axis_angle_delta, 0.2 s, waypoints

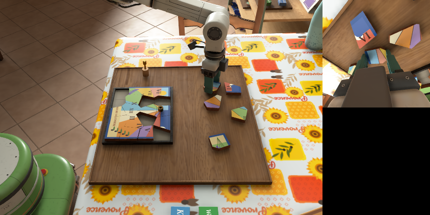R 855 132 29, 0 0 -100, -45 -89 0, 55. Base. Camera 730 -780 759, -5 74 -68, 100 3 -4

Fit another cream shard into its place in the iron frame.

position: 0.0 0.0 0.6; gripper: 4.5
base: 0.0 0.0 0.0
